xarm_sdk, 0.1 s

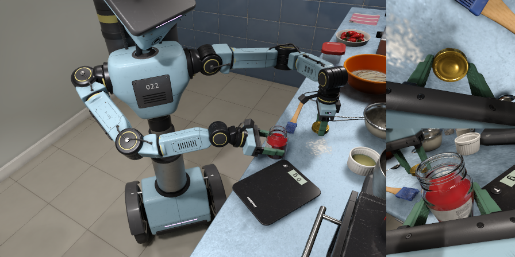R 402 378 42, 22 93 -29, 97 -24 -1, 71. L 339 575 18, 0 0 -100, -91 41 0, 60. Camera 1077 2 767, -76 10 -65, 21 97 -9
right.set_servo_cartesian([401.7, 377.7, 42.2, -178.2, -73.2, 74.7])
right.set_gripper_position(547)
left.set_servo_cartesian([338.6, 575.1, 17.8, -179.8, -0.2, -114.1])
left.set_gripper_position(462)

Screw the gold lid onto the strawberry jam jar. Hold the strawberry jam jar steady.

right.set_servo_cartesian([401.7, 377.7, 42.2, -178.0, -73.2, 74.4])
right.set_gripper_position(470)
left.set_servo_cartesian([345.8, 552.0, 31.8, -179.8, -0.2, -110.1])
left.set_gripper_position(386)
